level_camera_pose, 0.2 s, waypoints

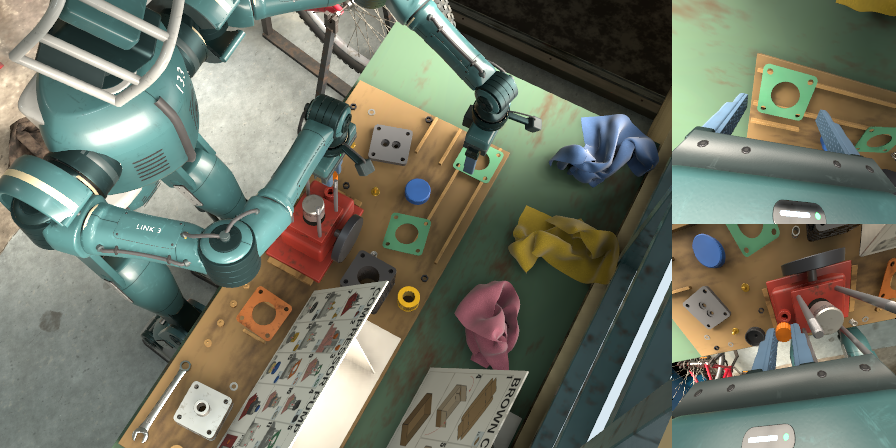R -20 1524 777, 1 100 -1, -50 0 -87, 20. L 280 1624 886, 0 100 0, -48 0 -88, 96. Base. Camera 1696, -1 91 40, 100 1 0
R495881444501600499450500413020 L570906471500600500452500412096 B500500500

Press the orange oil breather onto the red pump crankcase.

R495881444501600499450500413000
